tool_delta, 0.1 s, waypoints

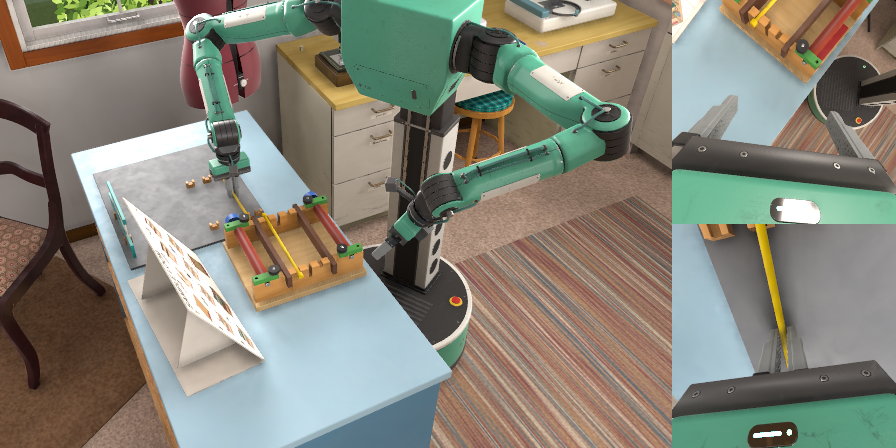R -306 1240 1597, 0 100 0, -89 0 -46, 9. L 130 1032 1154, -43 85 30, 57 0 82, 110. Base. Camera 1267, 0 65 76, 100 0 0

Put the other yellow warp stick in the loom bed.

R500500492500500501491 L500500500499501501499 B500500500
